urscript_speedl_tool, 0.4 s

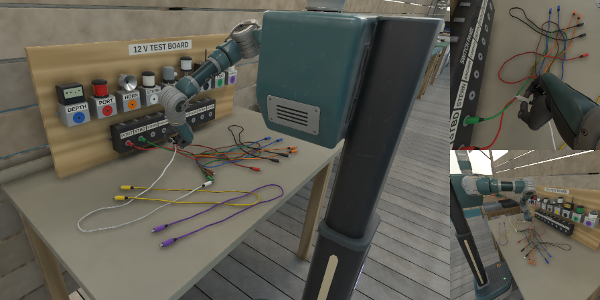R -171 475 947, -54 82 18, 79 41 46, 1, tips 18 35 106, 19 55 108, 7 46 62, -10 44 55, -22 42 50. Base. Camera 557, 2 46 89, 100 -5 0

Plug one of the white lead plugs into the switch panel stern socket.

speedl(in_tool([0.100, -0.016, 0.073, 0.48, -0.33, -0.51]), a=5)
rq_move(255)
set_thumb([0.003, 0.014, -0.011])
set_index([0.003, -0.013, -0.012])
set_middle([0.000, -0.002, 0.002])
set_ring([0.000, 0.000, 0.000])
set_little([0.002, 0.000, 0.002])
set_base([0.000, 0.000, 0.000])
